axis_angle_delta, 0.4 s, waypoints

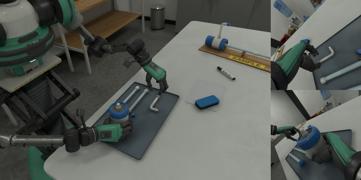R 492 33 52, -18 93 -33, 98 19 2, 43, tips 15 17 123, 22 75 124, 4 74 124, -12 79 121, -27 83 108. L 543 243 69, 1 2 -100, -100 1 -1, 30, tips 15 -25 124, 23 -69 126, 6 -69 125, -10 -40 66, -21 -39 60. Base. Camera 858 -426 667, -42 66 -63, 86 51 -4

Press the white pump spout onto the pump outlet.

right position: 0.0 0.0 0.0; rotation: -1.00 -0.07 -0.02 0.1; gripper: 2.8; thumb: 0.4 4.6 -1.5; index: -0.2 -2.4 -0.5; middle: 0.1 -1.5 -0.6; ring: 0.0 -0.9 -0.1; little: -0.1 -0.4 0.1
left position: 0.3 0.1 -3.2; rotation: -0.03 -0.04 1.00 0.5; gripper: 2.4; thumb: 0.0 -0.4 0.0; index: 0.0 0.5 0.0; middle: 0.0 0.4 0.0; ring: 0.0 0.0 -0.1; little: -0.1 0.0 0.0
base: 0.0 0.0 0.0
